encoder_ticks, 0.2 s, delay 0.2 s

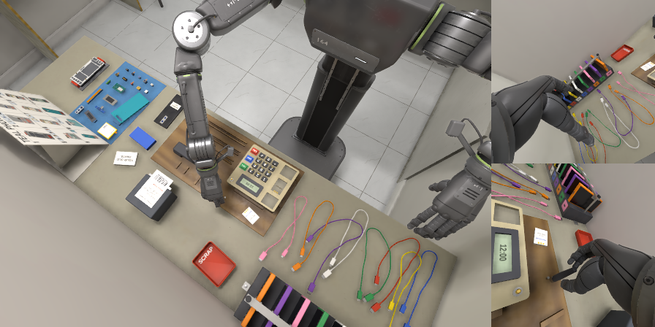R joints 82 29 -118 72 95 -21 -2, 604 -103 905, 0 0 -100, 70 71 0, 29, tips 13 19 105, 20 60 105, 5 59 106, -8 34 55, -18 33 50. L joints 128 89 -108 131 79 -78 43, 424 332 1208, 0 0 -100, -100 0 0, 81, tips 13 10 103, 18 -89 104, 3 -90 105, -11 -90 102, -24 -88 86. Torso joints 830. Base. Camera 711 111 1738, -28 -23 -93, -58 81 -3
2984,2373,703,2872,3123,1813,2026,29,13,19,105,20,60,105,5,59,106,-8,34,55,-18,33,50,3507,3059,822,3537,2947,1165,2539,81,13,10,103,18,-89,104,3,-90,105,-11,-90,102,-24,-88,86,830,0,0,2048

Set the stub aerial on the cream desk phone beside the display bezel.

2938,2356,721,2825,3134,1827,1987,19,13,25,105,20,55,105,5,53,106,-8,34,55,-18,32,50,3507,3060,822,3537,2947,1165,2539,81,13,10,103,18,-89,104,3,-90,105,-11,-90,102,-24,-88,86,830,0,0,2048
